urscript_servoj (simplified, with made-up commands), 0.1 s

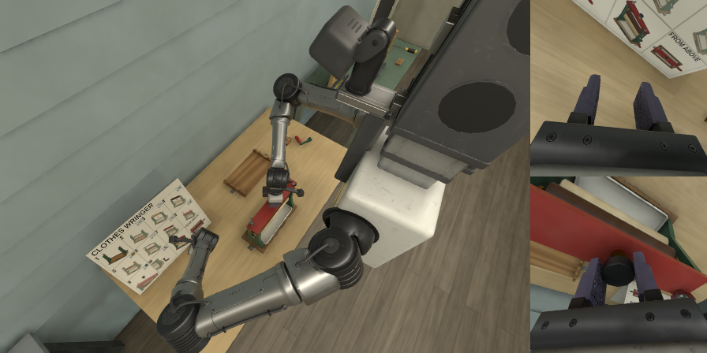R joints 82 10 -124 119 -117 64 -96, 302 -7 244, 1 0 -100, -55 84 -1, 36. L joints 62 51 -108 100 30 -51 -81, 485 300 162, 42 6 -91, 30 -95 8, 44. Torso joints 667. Base. Camera 120 449 1203, 24 -48 -85, -86 -51 4
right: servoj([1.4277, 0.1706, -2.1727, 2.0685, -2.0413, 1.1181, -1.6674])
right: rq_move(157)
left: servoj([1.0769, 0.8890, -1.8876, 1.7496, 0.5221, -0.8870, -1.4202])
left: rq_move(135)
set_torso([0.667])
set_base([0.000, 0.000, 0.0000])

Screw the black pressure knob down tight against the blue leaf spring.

right: servoj([1.3397, 0.2204, -2.0824, 2.0710, -2.0756, 1.2155, -1.1945])
right: rq_move(184)
left: servoj([1.0764, 0.8904, -1.8881, 1.7498, 0.5212, -0.8865, -1.4203])
set_base([0.000, 0.000, 0.0001])
